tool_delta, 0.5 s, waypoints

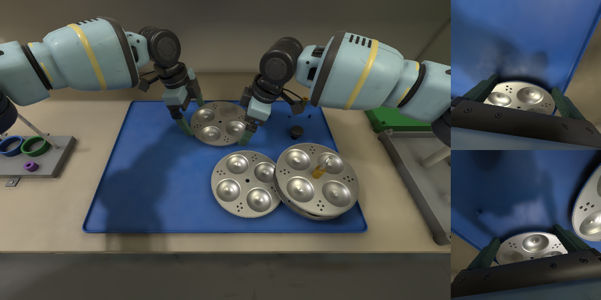R 58 422 373, -25 97 6, -21 0 -98, 110. L -89 421 406, 25 97 -5, 21 -1 98, 110. Base. Head 0 56. Camera 442, 0 83 56, 100 0 0

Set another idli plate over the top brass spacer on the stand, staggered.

R495501496500500501499 L489497499500499499500 B499500500 E500498
